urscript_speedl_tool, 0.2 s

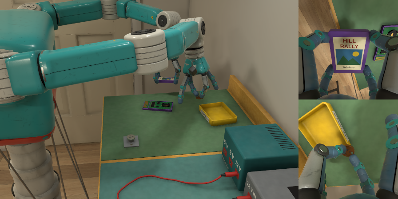R 159 456 892, 14 98 -13, -52 18 84, 12, tips 0 -14 122, 76 0 121, 0 11 122, -76 0 122. L 61 470 1047, -3 98 -21, 61 -15 -78, 80, tips 0 48 123, 43 0 123, 0 -45 123, -46 0 123. Base. Camera 1329, -1 47 88, 100 1 0

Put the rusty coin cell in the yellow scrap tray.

speedl(in_tool([-0.078, -0.108, 0.031, 0.10, -0.05, -0.70]), a=5) # right
rq_move(255) # right
set_thumb([0.000, 0.000, 0.000]) # right
set_index([0.000, 0.000, 0.000]) # right
set_middle([0.000, 0.000, 0.000]) # right
set_ring([0.000, 0.000, 0.000]) # right
speedl(in_tool([0.000, 0.000, 0.000, 0.00, 0.00, 0.00]), a=5) # left
rq_move(124) # left
set_thumb([0.000, 0.000, 0.000]) # left
set_index([0.000, 0.000, 0.000]) # left
set_middle([0.000, 0.000, 0.000]) # left
set_ring([0.000, 0.000, 0.000]) # left
set_base([0.000, 0.000, 0.00])
